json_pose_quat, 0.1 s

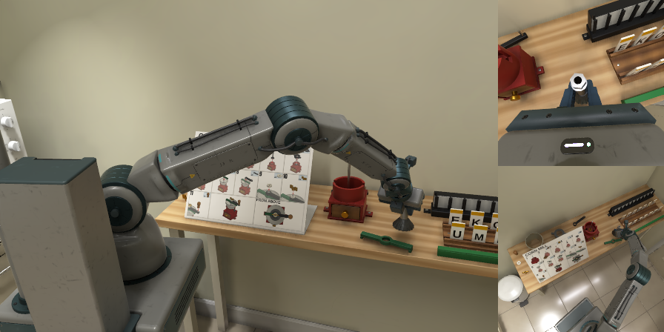R 473 -643 96, 59 -26 -77, -41 -91 -1, 21. Base. Camera -670 -427 727, 90 19 -39, 17 -98 -6
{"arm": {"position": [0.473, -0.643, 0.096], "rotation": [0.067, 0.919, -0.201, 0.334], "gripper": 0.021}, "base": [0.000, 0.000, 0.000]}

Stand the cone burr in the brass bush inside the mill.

{"arm": {"position": [0.488, -0.609, 0.135], "rotation": [0.069, 0.917, -0.208, 0.333], "gripper": 0.000}}
